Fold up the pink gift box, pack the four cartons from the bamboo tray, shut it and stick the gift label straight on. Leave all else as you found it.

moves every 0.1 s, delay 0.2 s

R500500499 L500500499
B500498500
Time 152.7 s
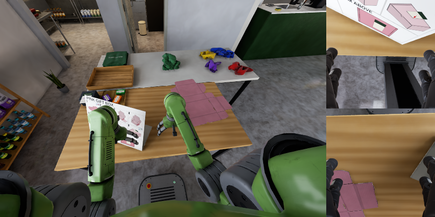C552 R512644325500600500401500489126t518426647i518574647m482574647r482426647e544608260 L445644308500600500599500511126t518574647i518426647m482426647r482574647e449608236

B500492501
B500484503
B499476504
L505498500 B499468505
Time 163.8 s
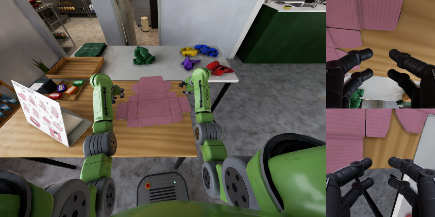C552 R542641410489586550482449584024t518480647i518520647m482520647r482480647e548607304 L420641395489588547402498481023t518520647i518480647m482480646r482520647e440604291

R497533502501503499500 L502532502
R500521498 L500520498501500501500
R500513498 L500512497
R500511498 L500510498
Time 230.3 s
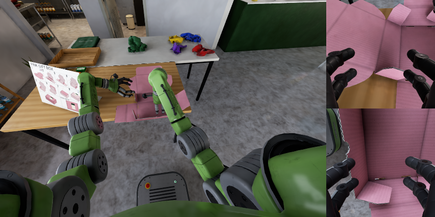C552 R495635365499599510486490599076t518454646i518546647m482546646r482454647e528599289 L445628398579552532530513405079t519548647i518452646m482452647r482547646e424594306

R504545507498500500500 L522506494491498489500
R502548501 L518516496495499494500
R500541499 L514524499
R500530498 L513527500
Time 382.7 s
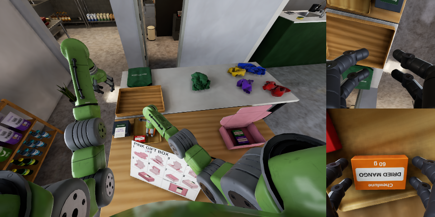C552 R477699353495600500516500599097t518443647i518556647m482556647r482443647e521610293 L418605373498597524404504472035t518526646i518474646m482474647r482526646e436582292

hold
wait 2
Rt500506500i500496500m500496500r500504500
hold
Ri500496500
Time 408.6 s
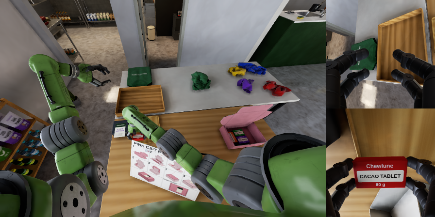C552 R455684333501599483600500506077t518453647i518546647m482546647r482453647e509605290 L415599391552564556509561422035t518526646i518474646m482474647r482526646e420581292

R523470514502476502500
R525475513503474502500
R525476512503474502500
R525477511503474502500
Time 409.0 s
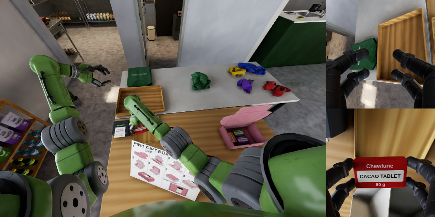C552 R463668340502599487594503534077t518453647i518546647m482546647r482453647e514601290 L415600391552564556509561422035t518526646i518474646m482474647r482526646e420582292

R524477512503474502500
R524478512503474502500
R524478512503474502500e510503501 Le499499502
R525477512503474502500
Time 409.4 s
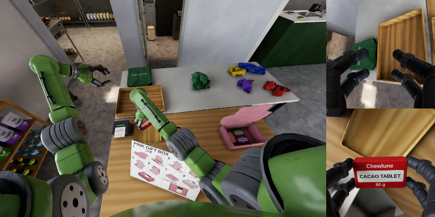C552 R473658345502600493574503567077t518453647i518546647m482546647r482453647e519600289 L415600391552564556509561422035t518526646i518474646m482474647r482526646e420582292

R525477512502474503500
R525477512502475503500
R525478512503475502500
R525477512503474502500
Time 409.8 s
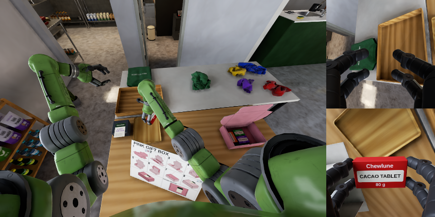C552 R483647351500600498542502591077t518453647i518546647m482546647r482453647e524600289 L415599391552564556509561422035t518526646i518474646m482474647r482526646e420581292

R524478511503475502500
R521481510503478502500
R517484508502482502500
R511490504501490501500
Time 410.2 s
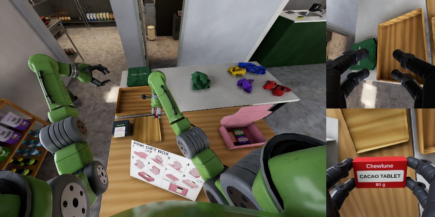C552 R493638356496600501506499600077t518453647i518546647m482546647r482453647e529599290 L415599391552564556509561422035t518526646i518474646m482474647r482526646e420581292

hold
hold
hold
hold
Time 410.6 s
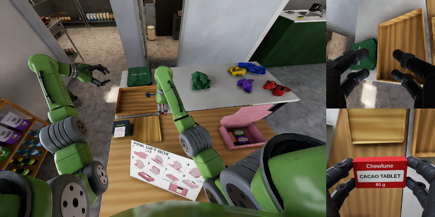C552 R498634359494600503489497599077t518453647i518546647m482546647r482453647e531597290 L415599391552565556509561422035t518526646i518474646m482474647r482526646e420581292

hold
hold
R501500498
hold
hold
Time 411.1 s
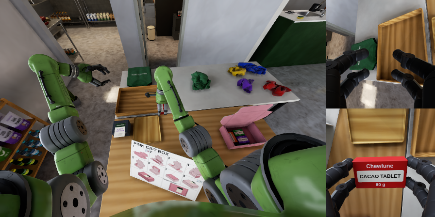C552 R498634359494600503489497599077t518453647i518546647m482546647r482453647e531597291 L415599391552564556509561422035t518526646i518474646m482474647r482526646e420581292

hold
B499498500
R501499499 B498494500
B495489500
B492483500
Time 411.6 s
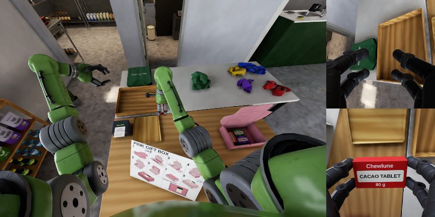C552 R498634359495600502489497599077t518453647i518546647m482546647r482453647e531598290 L415599391552564556509561422035t518526646i518474646m482474647r482526646e420581292

B490477500
B488471500
B485465500
B482460500
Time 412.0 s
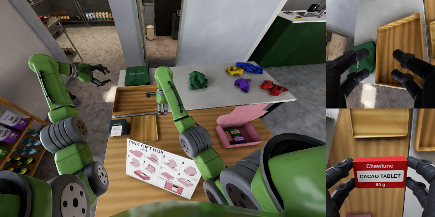C552 R498634359495600503489497599077t518453647i518546647m482546647r482453647e530598290 L416599391552564556509561422035t518526646i518474646m482474647r482526646e420581292

B481456500
B479452500
B477447500
B475444500
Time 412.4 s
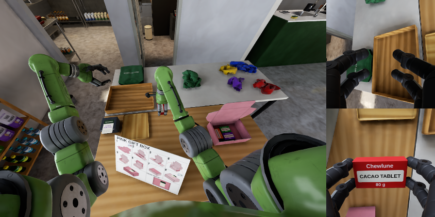C552 R498634359495600503489497599077t518453647i518546647m482546647r482453647e529598291 L415599391552564556509561422035t518526646i518474646m482474647r482526646e418581292

B474440499
B473437499
B472435500
B472435500
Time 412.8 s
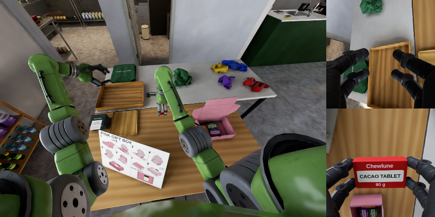C552 R498634359495600503489497599077t518453647i518546647m482546647r482453647e528598291 L415599391552564556509561422035t518526646i518474646m482474647r482526646e417581292

B471433500
B471433500
B471432500
B471433500
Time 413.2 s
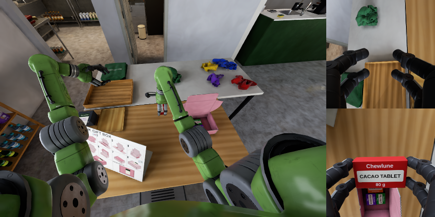C552 R497634359494600502489497599077t518453647i518546647m482546647r482453647e527598292 L415599391552565556509561422035t518526646i518474646m482474647r482526646e416581293

B471434500
B472435500
B473437500
B474440500
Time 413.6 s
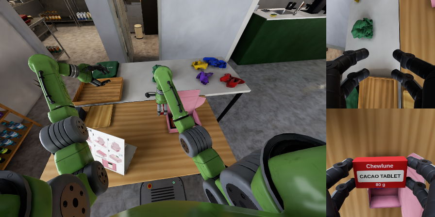C552 R497634359494600503489497599077t518453647i518546647m482546647r482453647e527598292 L415599391552565556509561422035t518526646i518474646m482474647r482526646e416581293

B475443499
B477447499
B478451500
B480455500
